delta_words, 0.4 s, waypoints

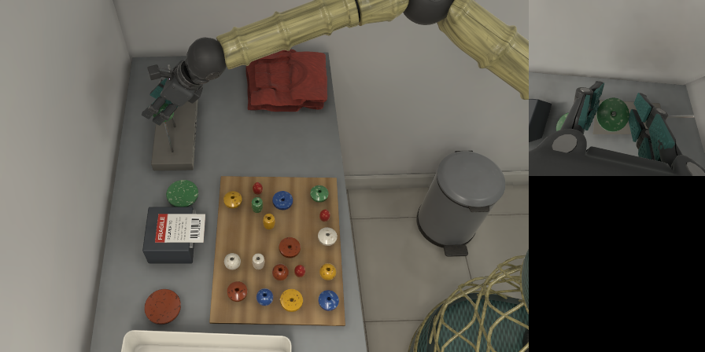R -265 1010 862, -60 79 12, 20 0 98, 53. Base. Camera 1234, -1 84 55, 100 1 0

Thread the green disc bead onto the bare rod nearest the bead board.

R right 1 down 56 tipaway 0 close 6 B500500500
